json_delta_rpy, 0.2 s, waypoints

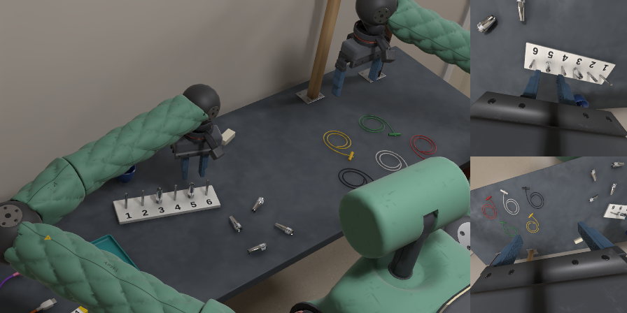R 530 -361 313, 0 0 -100, 0 100 0, 110. L 651 -5 99, 0 0 -100, 31 95 0, 32. Camera -382 849 1379, 54 -51 -67, -61 -79 11

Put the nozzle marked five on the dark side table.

{"right": {"position": {"x": -0.1, "y": 0.0, "z": 0.0}, "rotation": {"roll": 0.0, "pitch": -0.1, "yaw": 0.0}}, "left": {"position": {"x": 0.4, "y": 0.0, "z": -11.3}}}
